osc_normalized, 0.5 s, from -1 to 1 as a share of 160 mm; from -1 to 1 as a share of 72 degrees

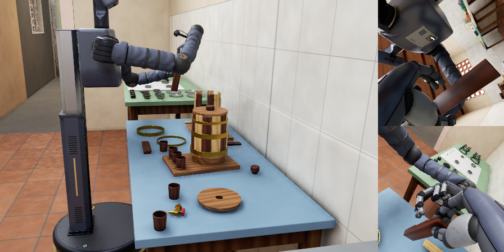R 457 135 378, -17 8 -98, -20 97 12, 5, tips 15 37 124, 24 57 125, 6 57 125, -10 42 56, -22 41 51. L 447 171 326, 25 -97 2, 96 25 -16, 54, tips 15 -12 124, 24 -81 125, 6 -81 125, -10 -40 66, -22 -40 59. Base. Camera 117 -1744 559, 20 94 -27, 98 -20 2

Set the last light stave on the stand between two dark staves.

[0.316, 0.112, -0.271, -0.024, -0.048, -0.053, 1.00, 0.000, 0.000, 0.000, 0.000, 0.000, 0.000, 0.000, 0.000, 0.000, 0.000, 0.000, 0.000, 0.000, 0.000, 0.000, 0.249, 0.273, -0.367, 0.188, 0.194, 0.202, -0.12, 0.000, 0.000, 0.000, 0.000, 0.000, 0.000, 0.000, 0.000, 0.000, 0.000, 0.000, 0.000, 0.002, 0.003, 0.008, 0.000, 0.000, 0.000]
